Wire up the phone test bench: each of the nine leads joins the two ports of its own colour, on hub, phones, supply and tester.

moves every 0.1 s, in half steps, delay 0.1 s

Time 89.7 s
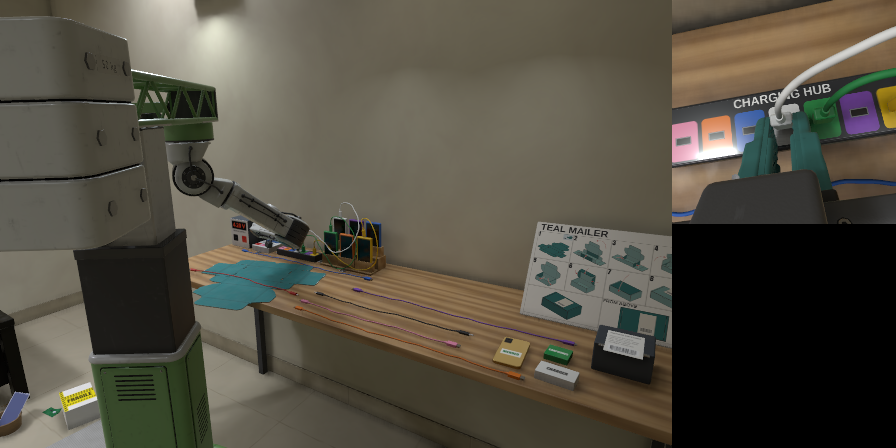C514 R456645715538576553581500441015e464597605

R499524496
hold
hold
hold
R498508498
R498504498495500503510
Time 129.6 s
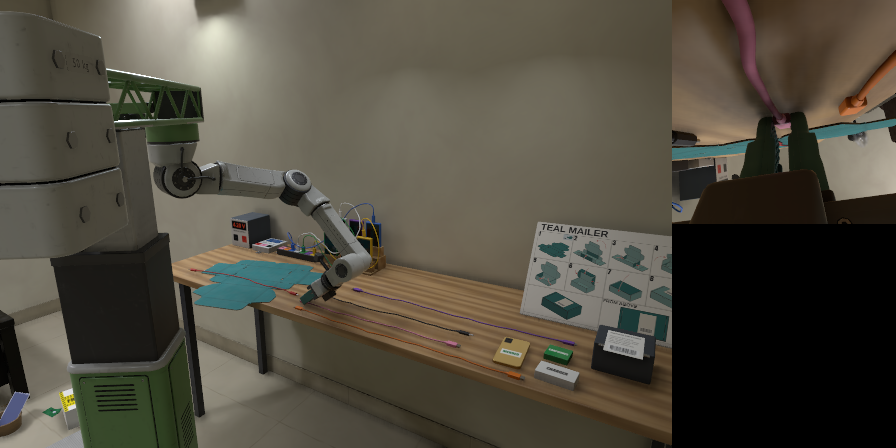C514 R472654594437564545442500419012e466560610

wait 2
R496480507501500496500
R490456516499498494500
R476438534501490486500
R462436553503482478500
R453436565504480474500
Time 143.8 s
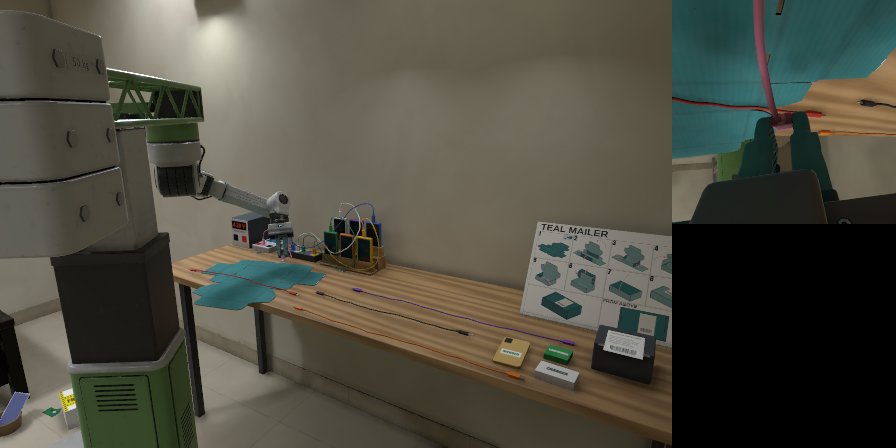C514 R447633656509581442600491504015e372558653

R459450546535514491500e448434493
R459458555533514491500
R459466565533514491500
R460472571535514491500
R459474577537512492500e462462486
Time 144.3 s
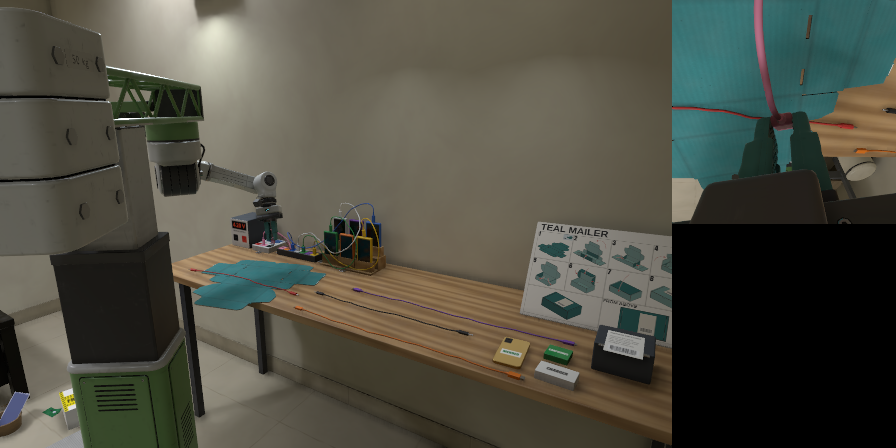C514 R436621669511594469598484487015e358543651

R460478579537512492500
R466482581535514491500
R476488581535514491500
R487496579535514491500e483496492
R496502581537514492500e491502496
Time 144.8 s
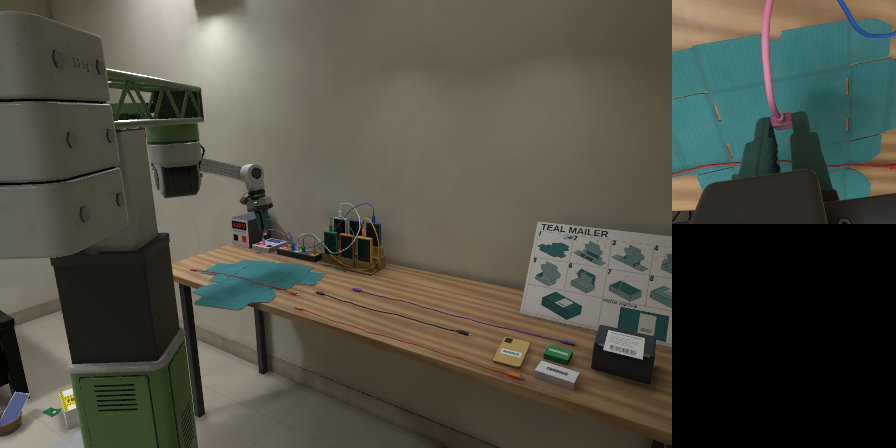C514 R426616690517599499594484470015e349537647

R507508581537512492500e503512503
R517516582537512492500e511522506
R527522582537514492500e515530507
R534528579535514491500
R535538573535512491500
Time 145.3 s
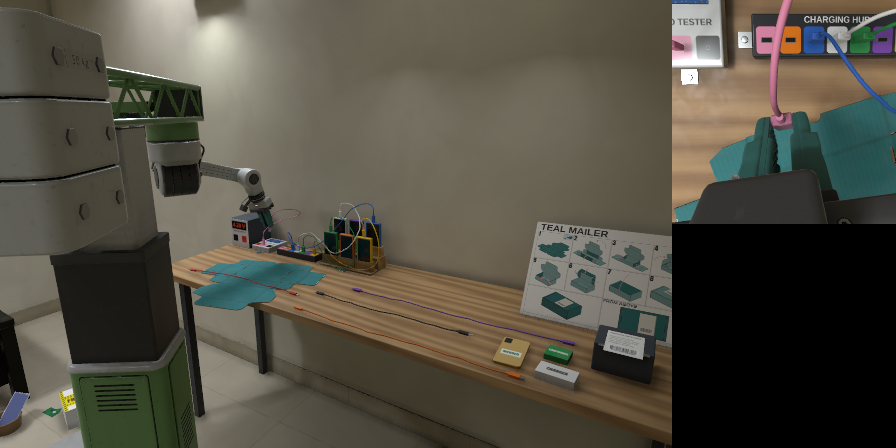C514 R429619712526592528588490454015e350541648

R533550565533512491500
R526568549530512492500e525558506
R521576535526510493500e522558501
R516566520518506494500e517554498
R510550510511504496500e513540497
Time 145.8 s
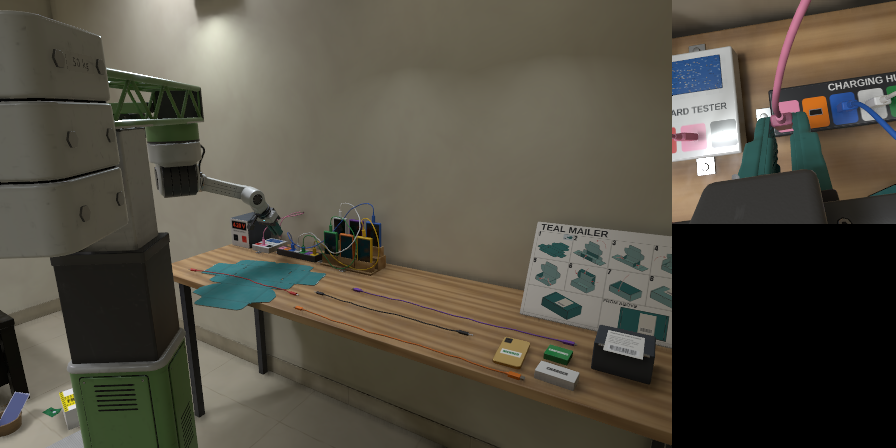C514 R436633728536580549582499442015e356556649

R505526503
hold
hold
hold
R500510500
R502520500
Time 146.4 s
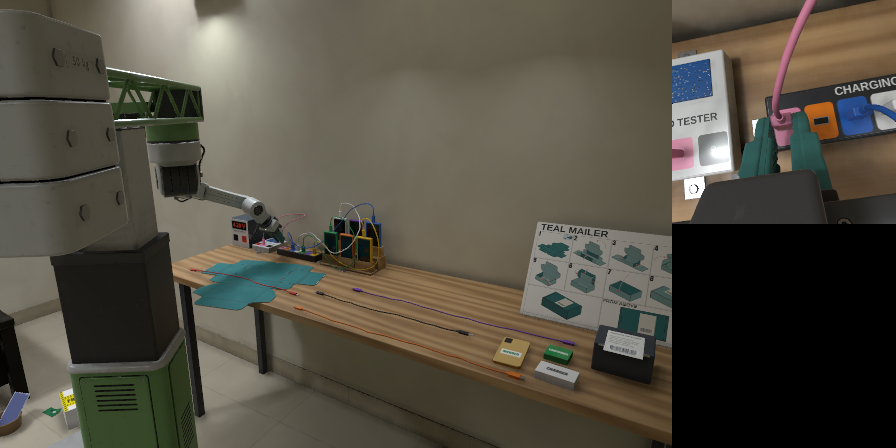C514 R437640729538577552581500441015e358561649

R502522500
R500518500
R498518498
R498522498
R499526496
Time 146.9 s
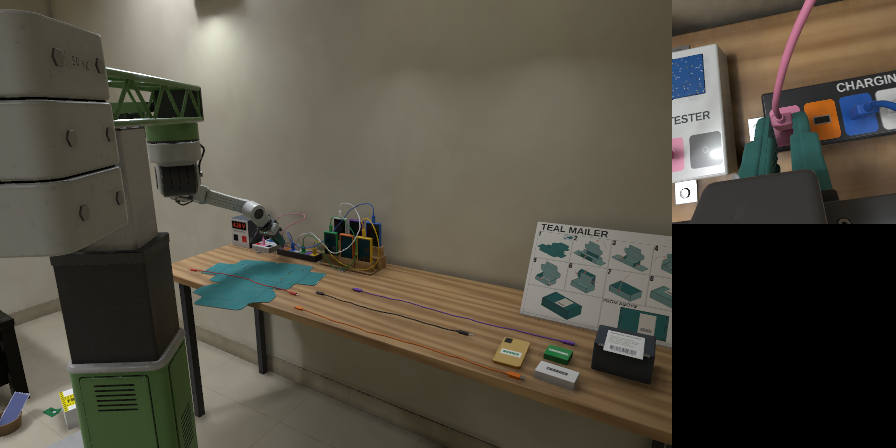C514 R437644729538576553581500441015e359564648

R499530496
hold
R499524496
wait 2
R498512498
R500504498495500503510
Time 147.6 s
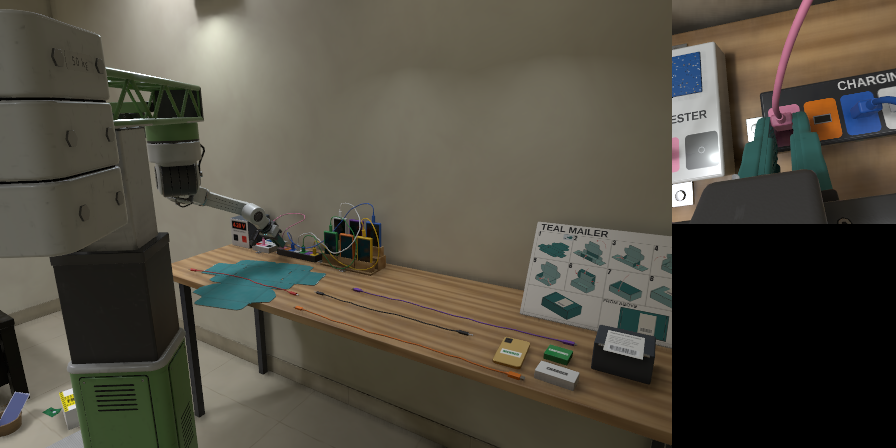C514 R437646729539575554581500441015e359566648

R500502498497500503508
hold
hold
hold
hold
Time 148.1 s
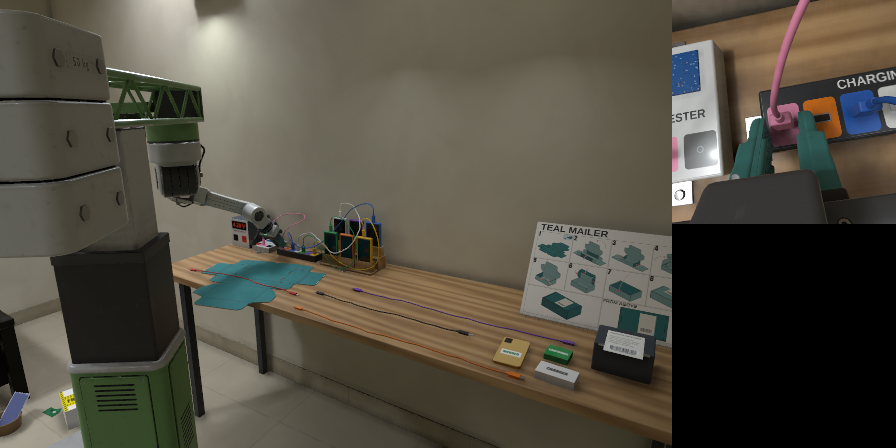C514 R437646729538576553581501441023e360566648

hold
hold
R488480487e480472500
R478458471499502504500
R467436456497508512500
R463428445496514518500
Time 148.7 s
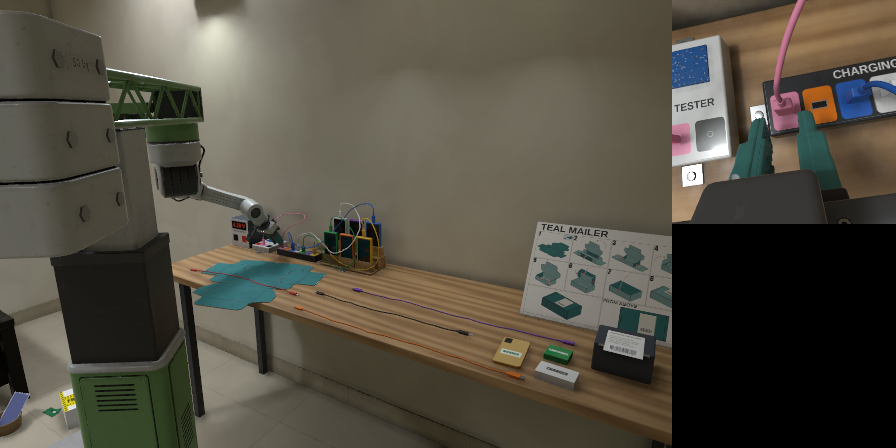C514 R434640725537577552580502440023e356560648

R456422437497518524500e450410487
R456426429496520528500e462404488
R464440414494520529500e472406486
R469460401494520529500e483420486
R479478391494520529500e492430488
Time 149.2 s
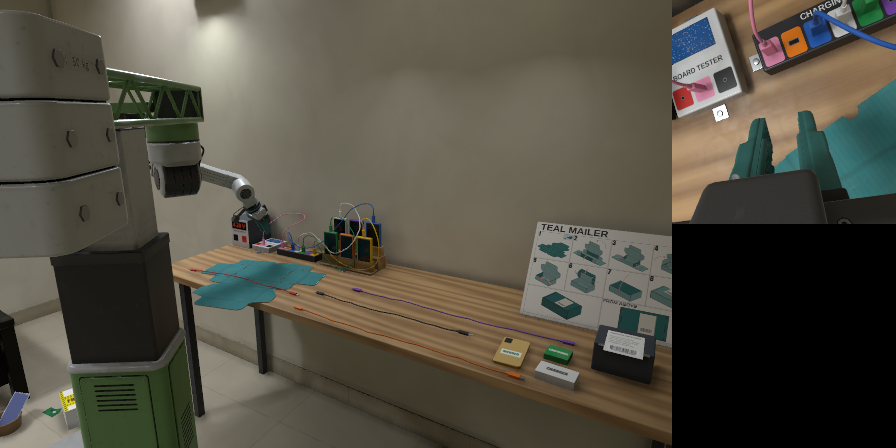C514 R424622706526586544567516428023e344537645

R486494386494520527500e502442492
R490502385496520528500e515454499
R490504385496520528500e520460502
R490504385494518527500e527466506
R490504385494518527500e531470509
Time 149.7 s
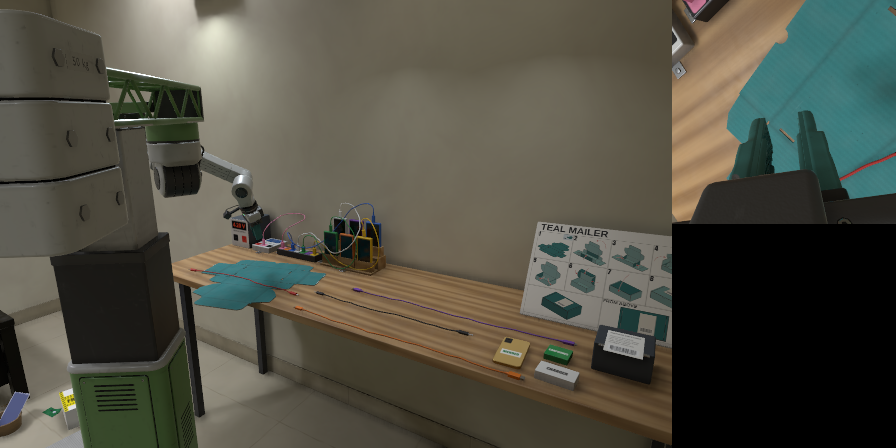C514 R421621677511592537548528417023e345523643

R490502385496518528500e540474513
R490504385496520528500e551480517
R492504386494520527500e563488522
R496504387494518527500e576500527
R504504388496518528500e599512532
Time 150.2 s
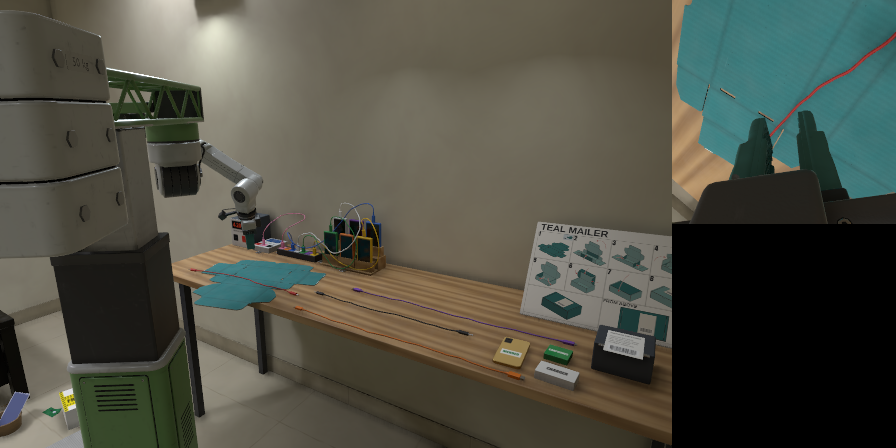C514 R418622647494594533526533409023e357517647

R514504388496520530503e621526535
R526504391496522530500e645540530
R537506398496522530500e662550517
R552508405496520530500e669552504
R562510413494520529500e667554484
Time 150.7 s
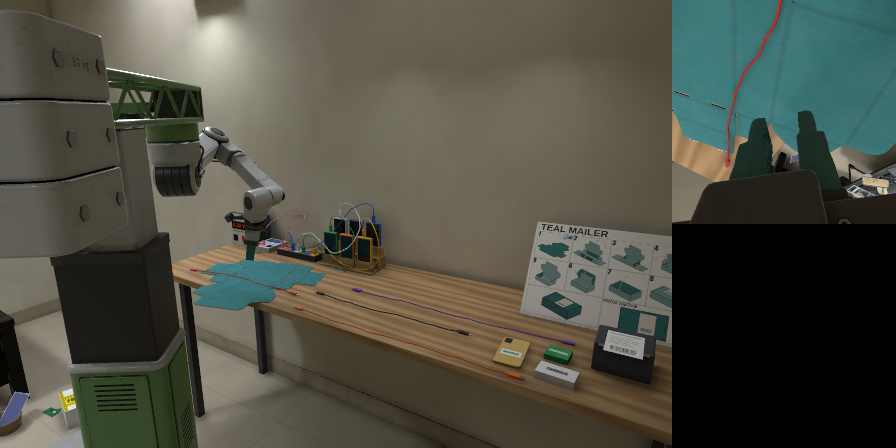C514 R425623619476592532499533406025e390524654

R572510422496518528500
R579510427496518528500
R584510433494518525500
R584510435494520525500
R584510436496518526500e614534427
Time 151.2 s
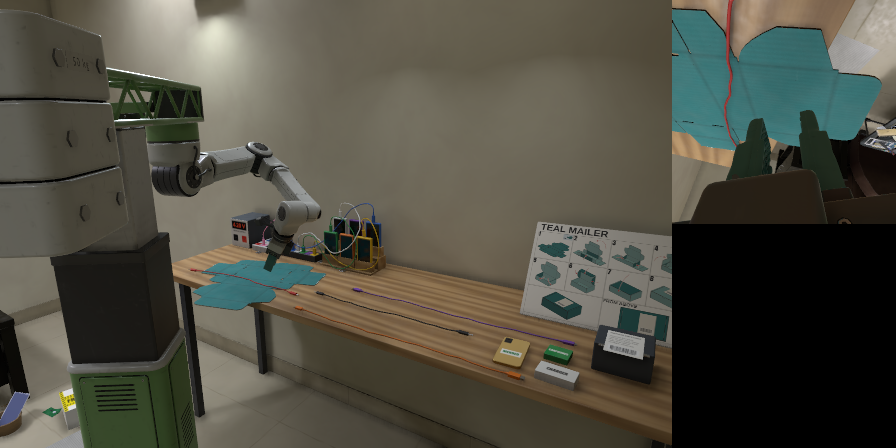C514 R445626599459585534476526406026e431538646

R586508435496518526500
R586508437497518524500
R584512436495520523500
R576526443496520526500
R564544453496520528500e563548407
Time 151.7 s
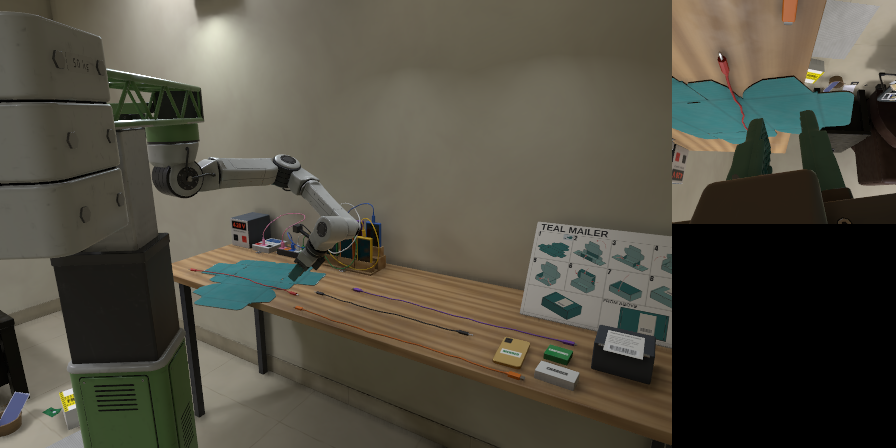C514 R468629582446575539455514412026e458548625

R534566475496518526500e541556425
R507580497498516520500e519558451
R489574512497512514500e503550476
R487550512498508508500
R490524508
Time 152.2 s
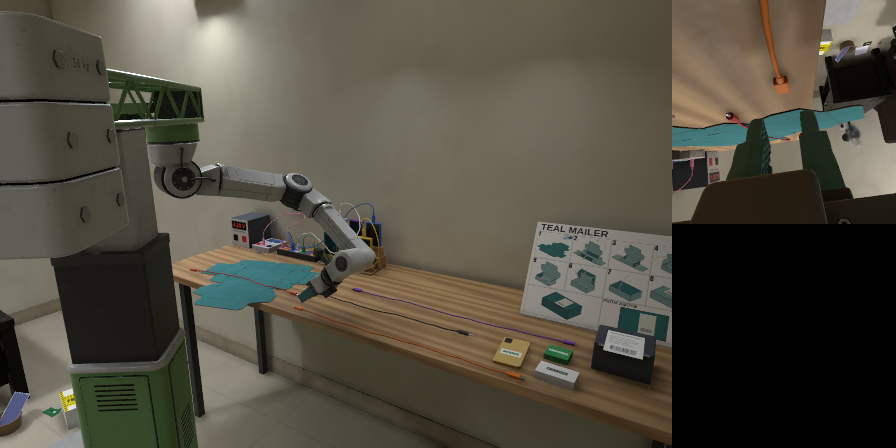C514 R473646579438564545442501419026e467563608

R495508503
hold
hold
R490514506
R479526512
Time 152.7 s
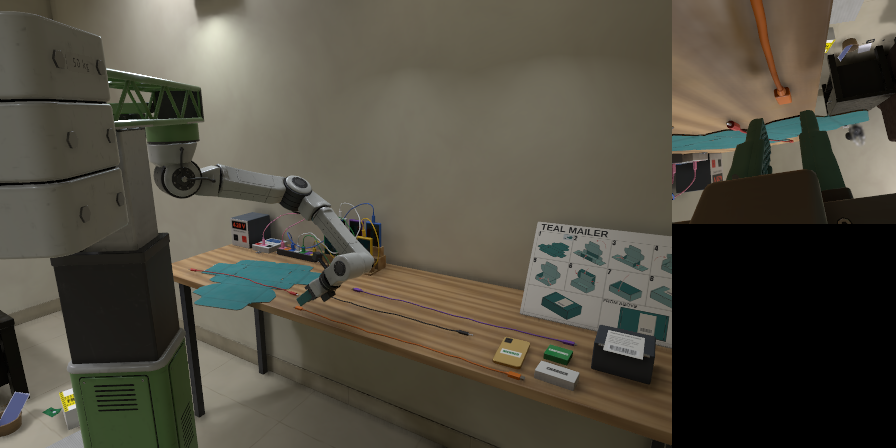C514 R472648579438564546441501419026e467565608

R481532512500502500500
R490526508
R496516501
R498506500
hold
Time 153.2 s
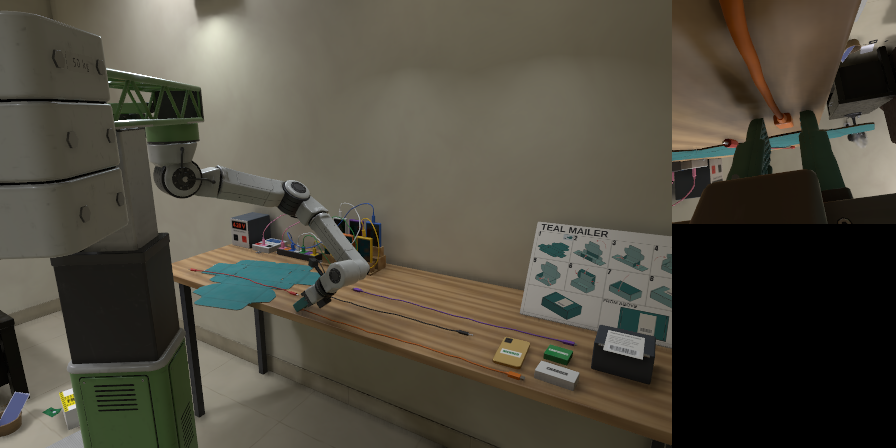C514 R469654581438564546440500420025e465569609

R500504500498500500474
hold
hold
R500504500500500498500
hold
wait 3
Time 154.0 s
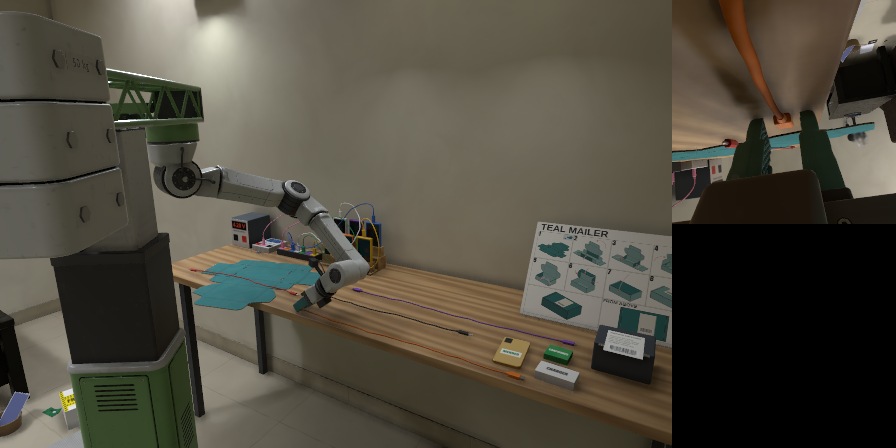C514 R469654581438564546440500420024e465569609

hold
hold
hold
hold
R501478506501498496500e499478512
R502450511502494492500e496456528
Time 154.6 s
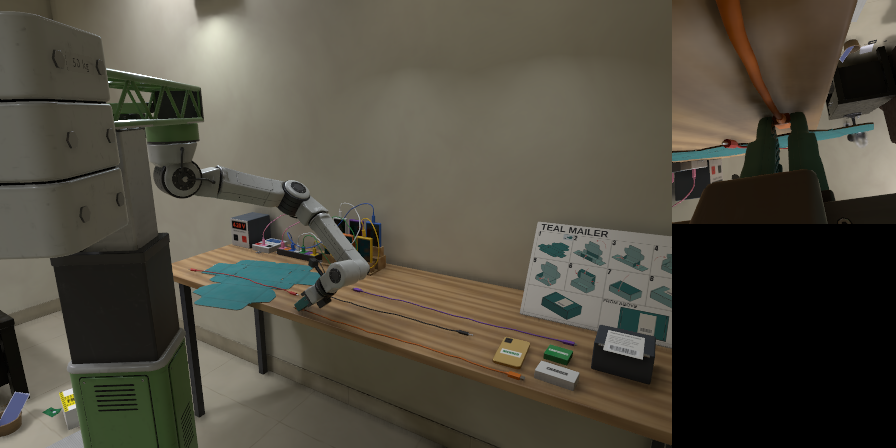C514 R469654581439564546440500420012e465569609

R506434520502488482500e485442548
R508432528504482474500e475436560
R511432535504478470500e465434564
R511434535504476470500e462434559
R512438538505476468500
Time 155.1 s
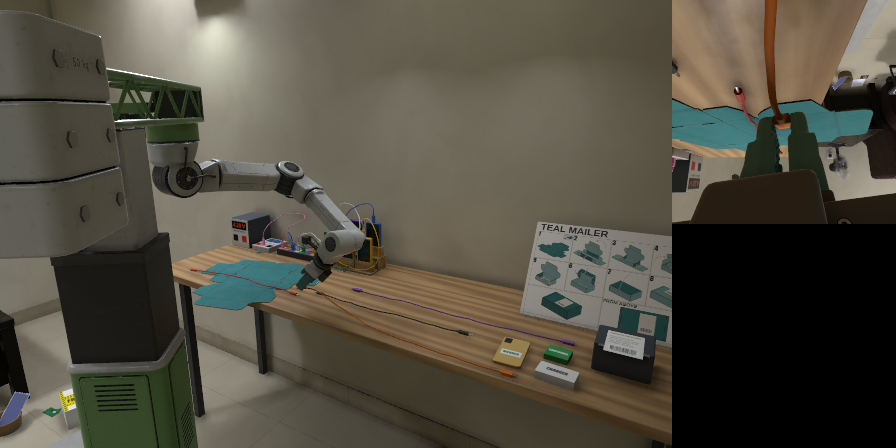C514 R471637588447575540454514412012e460554621

R513440542505476468500
R516446547505478468500
R517450551505478468500
R521454554505478468500e446446541
R522458558505476468500e445448537
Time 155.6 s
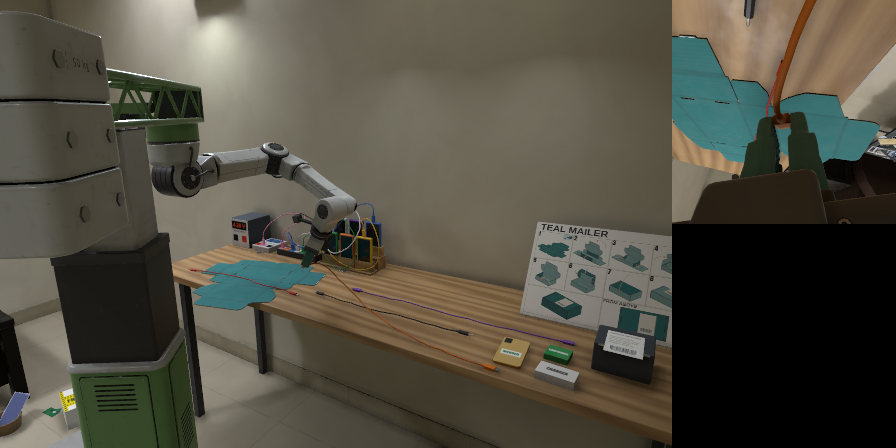C514 R475622600463587534480528406012e447539635

R523464562504478470500
R524466567505478468500
R526468569505478468500
R528468570505478468500
R528470570505478468500e444472522
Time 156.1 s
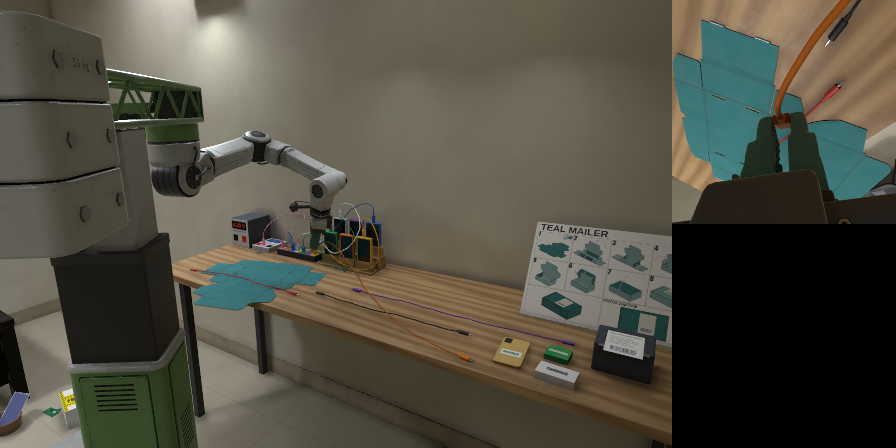C514 R481613618483593532509534406012e431528644

R526468569505476468500e444474521
R526466569505478466500e445480519
R528470570505478466500e447486517
R530472570505478468500e454494514
R532476570505478468500e461500512
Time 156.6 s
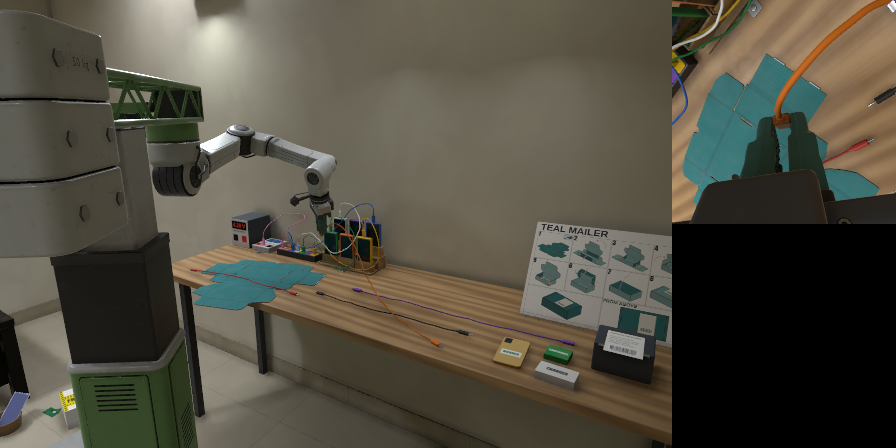C514 R488605636504594535538531413012e417523649

R534482571505478468500e465502511
R536486571505478468500e469506510
R538492570505478466500e480514508
R540498570505476466500e482520508
R542502569505478468500e492526507
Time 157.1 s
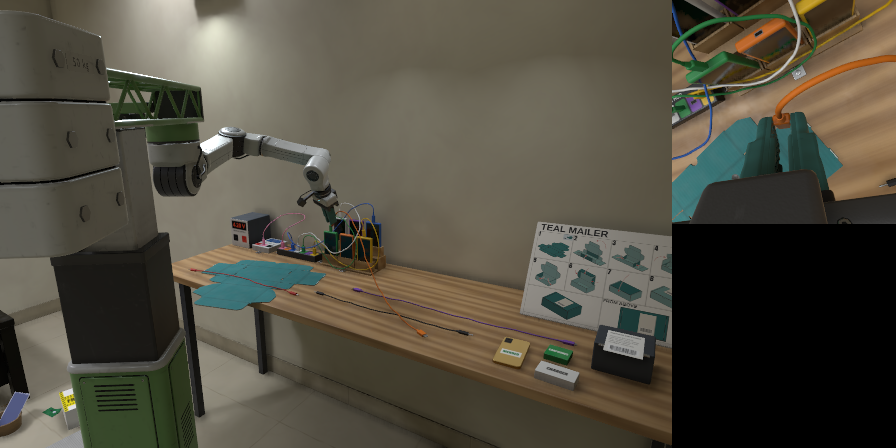C514 R498601656523588542563520425012e409524652

R543510567505478468500e499534506
R541526564504480470500e505544505
R537540557504482472500e509550504
R528544541503486478500e512548503
R520540523503490486500e508540500
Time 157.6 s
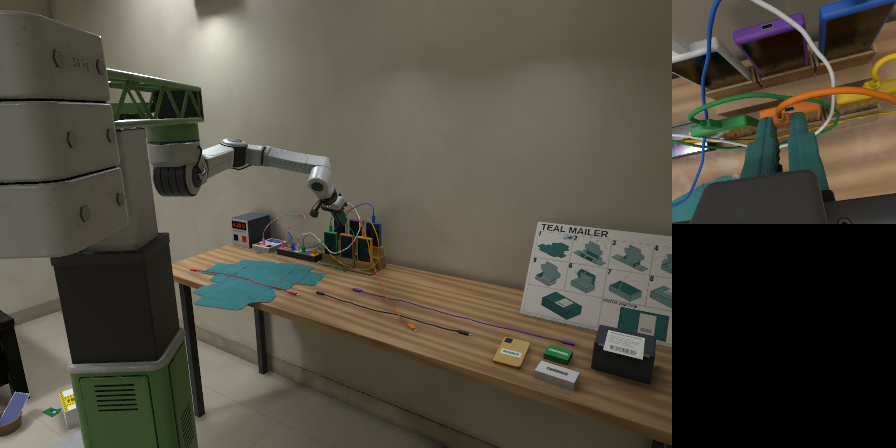C514 R508607673536579550579503439012e408534653

R510524510501496494500e506522499
Re500508500
hold
hold
hold
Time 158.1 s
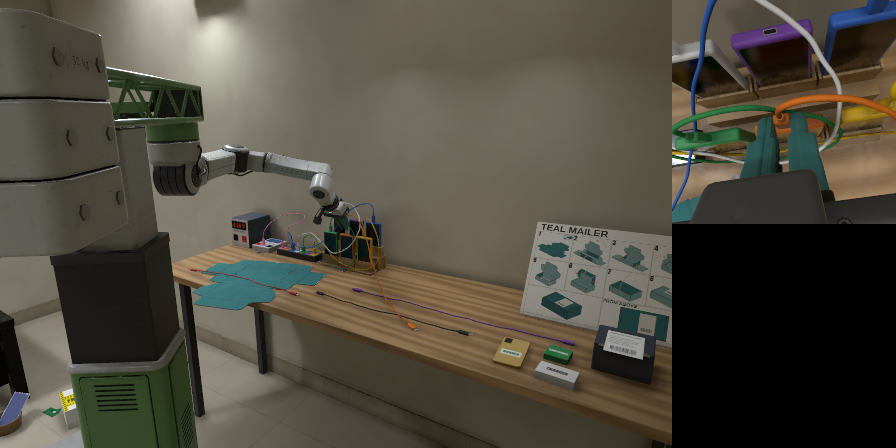C514 R510611675538577552581500441012e410539654

hold
hold
R502508498
R504518501
R502520500
R500518500
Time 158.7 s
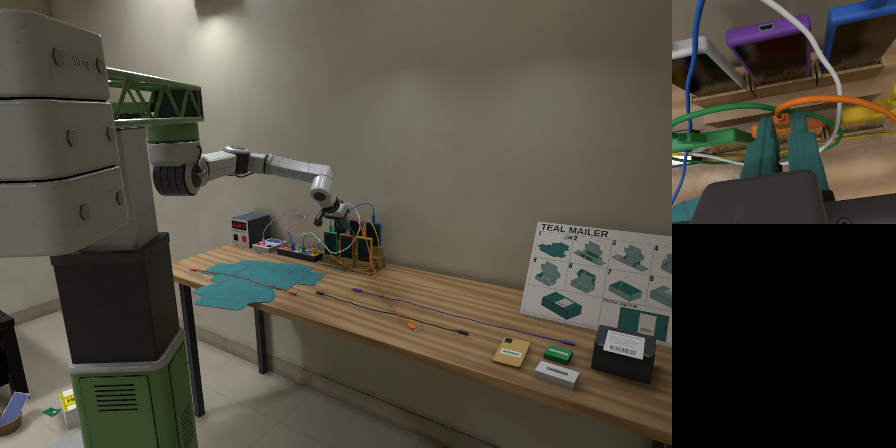C514 R510614675538577552581500441012e410541653

R498516498e504504501
R498518498
R498524498
R496526499498500502500
hold
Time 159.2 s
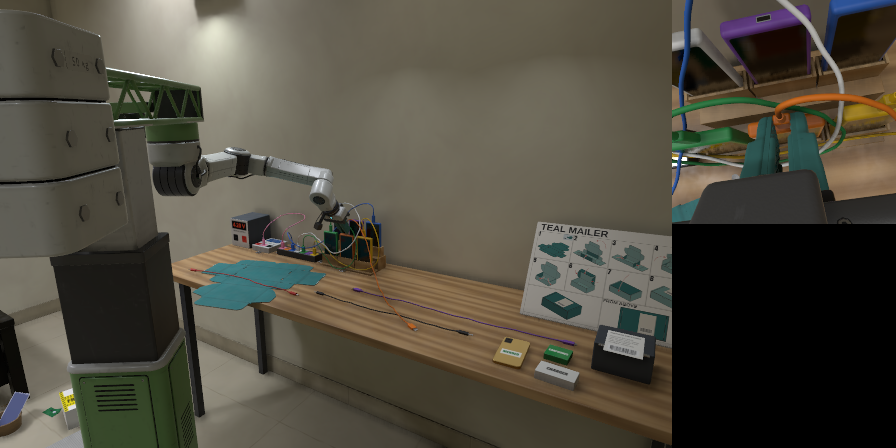C514 R510616675539575553581500441012e411542653

hold
hold
R498510498
R498502498495500503510
R500502498497500503508
hold
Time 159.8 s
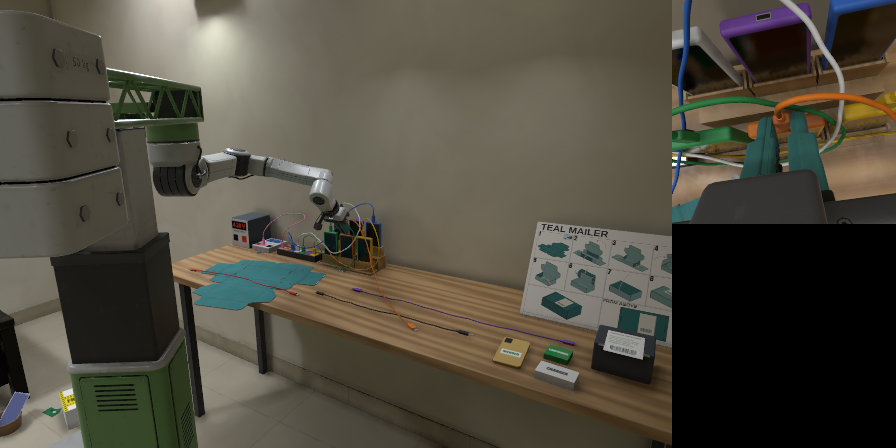C514 R510616675539576552581500441012e410543653

hold
R500500500498500500500
R500498500
hold
hold
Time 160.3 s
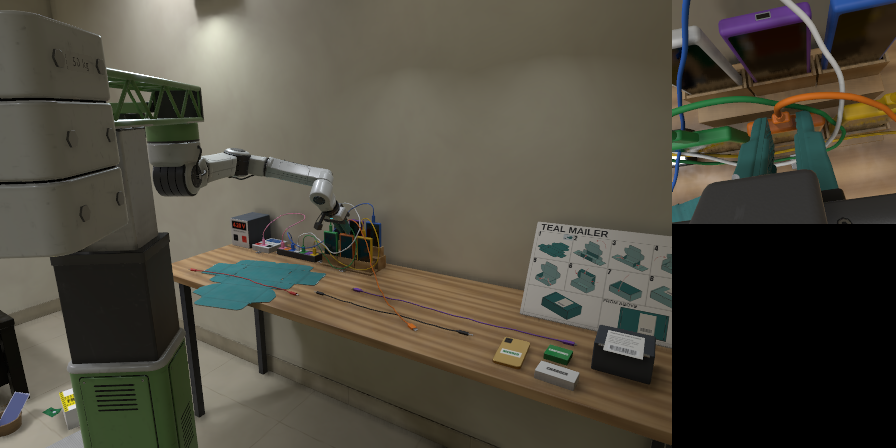C514 R510617675538576552581500441020e410543653

R489478485
R478456469496498501500e485464503
R468438452485492503500e479454504
R462434438474486505500e475456503
R467446419469484503500e481470502
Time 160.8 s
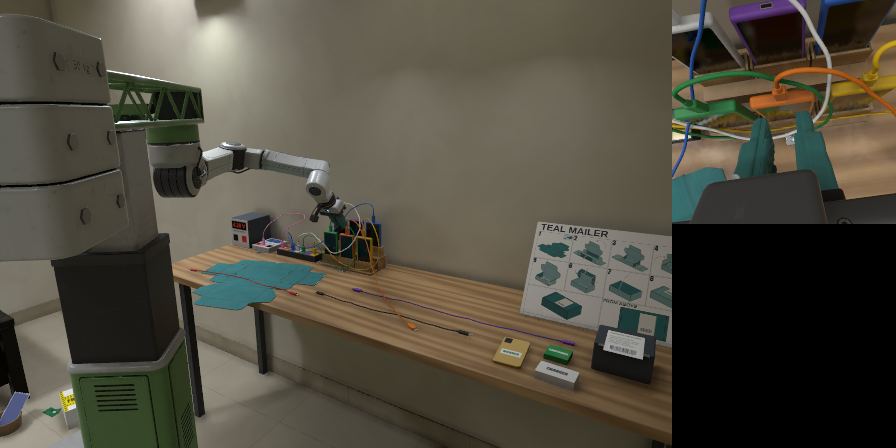C514 R505607667536580548583497444020e407537654

R477476401464484504500e498492500
R490498389464482504500e517510498
R496512380464482504500e532520495
R500518377466484505500e536528494
R498518379466484505500e534532493
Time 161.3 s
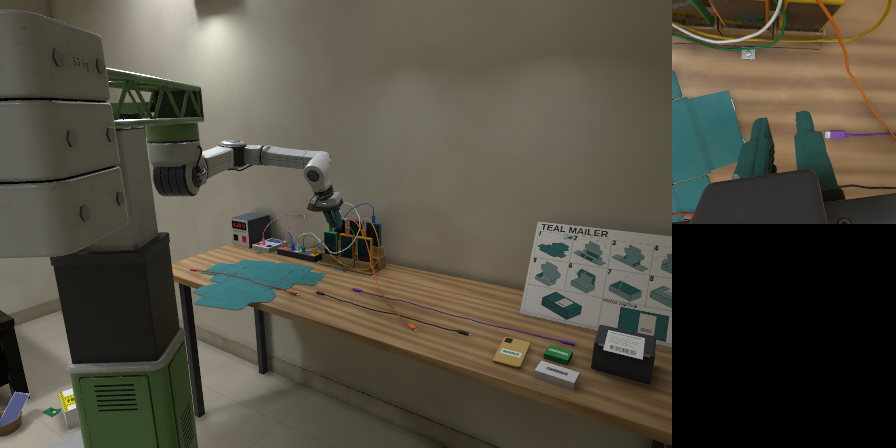C514 R501604640527593526591484461020e408535654

R500516379466484505500e537536492
R500518379466484505500e535538491
R508520381464482504500e540544486
R513520384464482504509e540548484
R524520391464484504500e546550479
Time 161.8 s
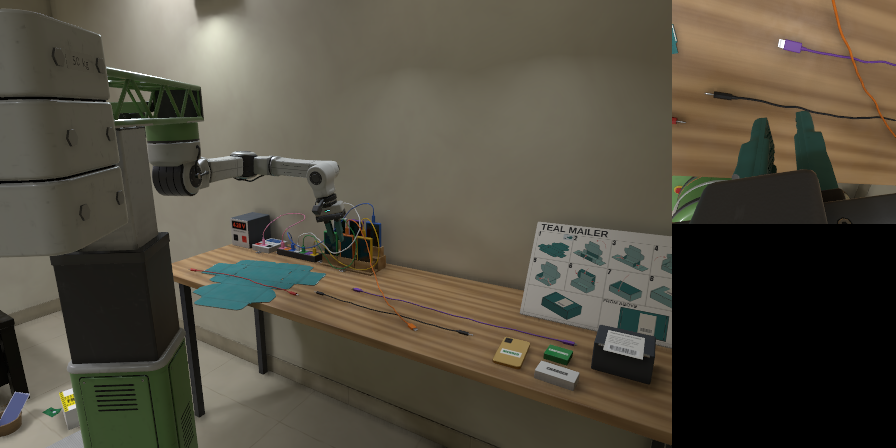C514 R502608608521598499596479481020e418545651

R533524395464484504500e546558475
R548526402464482504500e550560470
R557530408465482502500e551560464
R567532417465482502500
R576532423465484502500
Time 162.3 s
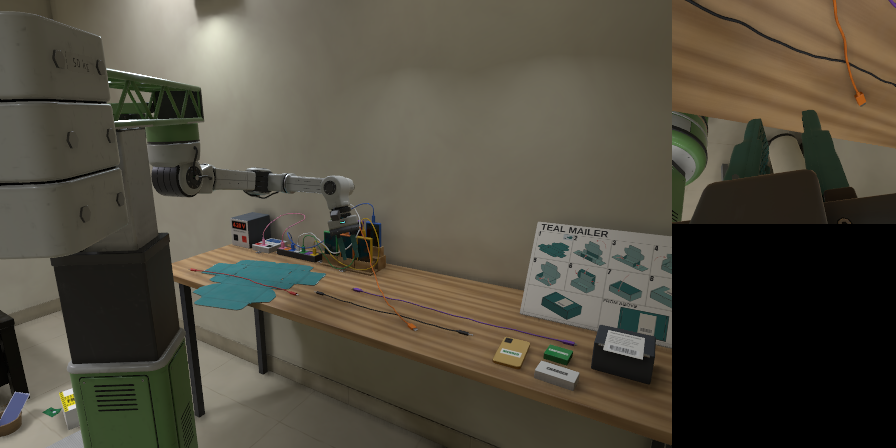C514 R514616581520594471598480504029e431559644

R585534431467484503500
R590536436467484503500
R592536436467482503500e552554432
R589540438467482503500e551550427
R583550438469484501500e544554422
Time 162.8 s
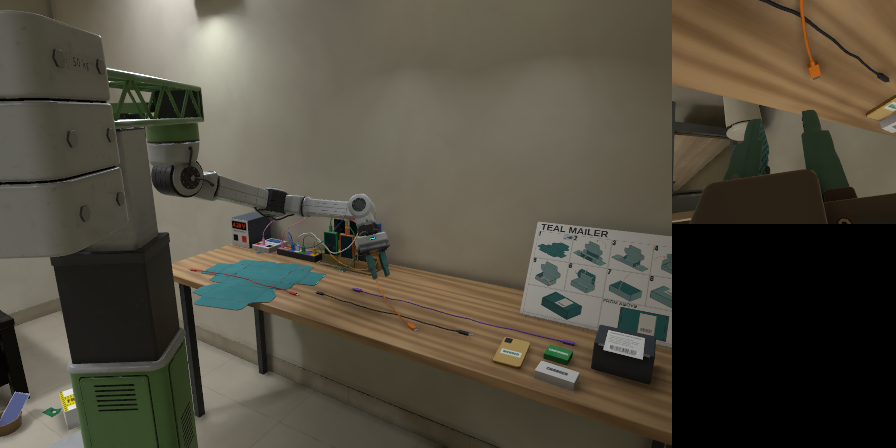C514 R537625563523581447596489524029e446576628

R572562442469484501500e534558419
R554574448473486500500
R538580457478488499500
R521568468484490500500
R513548480490494500500
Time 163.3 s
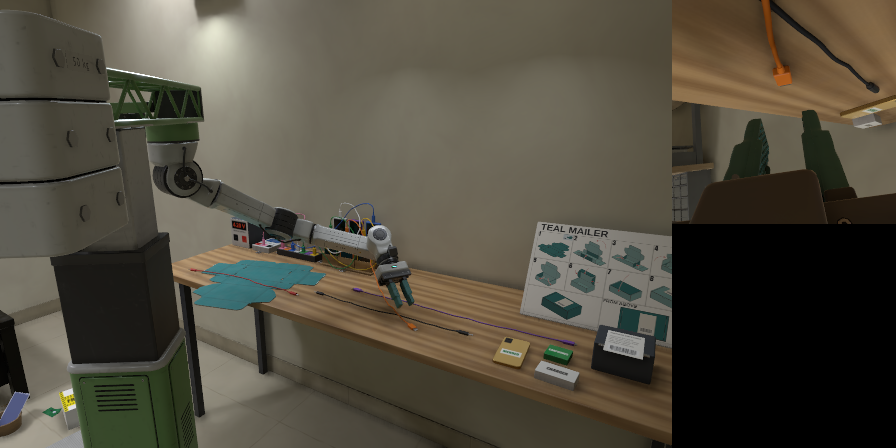C514 R552643549528567431593499537029e455590607

R506524493
R501510496
hold
hold
R508512492500502500500
